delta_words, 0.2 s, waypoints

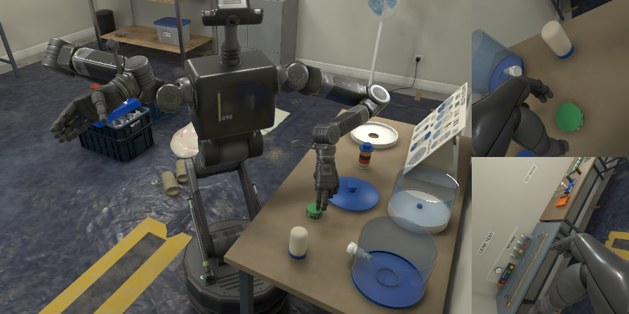R -360 408 740, 3 15 -99, -98 22 1, 96, tips 15 -12 123, 21 106 124, 4 106 125, -13 107 122, -28 104 102. L 263 862 1002, 0 99 12, 4 -12 99, 75, tips 15 -2 124, 23 -92 125, 6 -92 125, -10 -40 66, -21 -39 60. Base. Camera 940, -2 56 83, 100 3 0

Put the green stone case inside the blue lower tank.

R right 0 tipaway 0 L left 1 down 2 open 1t500500500i500500500m501500500r500500500l500500500 B500500500
